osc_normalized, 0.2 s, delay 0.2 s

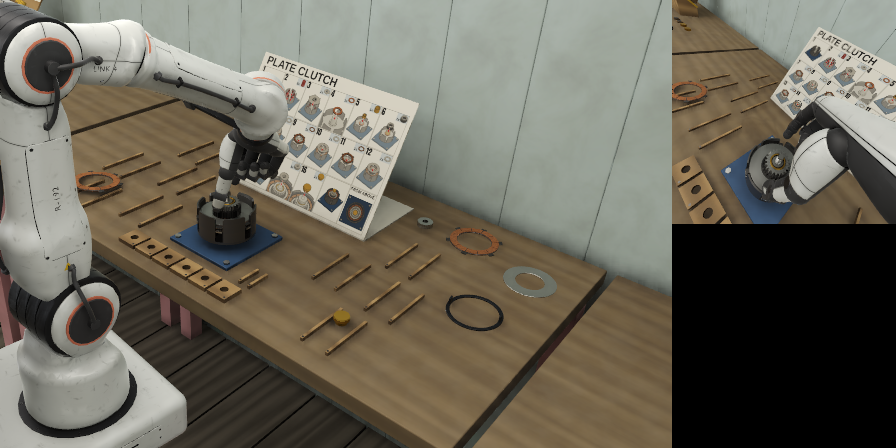R 491 182 116, -16 24 -96, 83 55 0, 57, tips 21 13 177, 22 121 178, 9 61 105, -14 57 94, -31 56 82. Base. Camera -298 -812 802, 64 57 -51, 70 -71 7

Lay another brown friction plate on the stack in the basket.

[0.143, -0.162, 0.003, -0.046, 0.013, -0.323, -0.02, 0.000, 0.000, 0.000, 0.000, 0.000, 0.000, 0.000, 0.000, 0.000, 0.000, 0.000, 0.000, 0.000, 0.000, 0.000, 0.000, 0.000, 0.000]
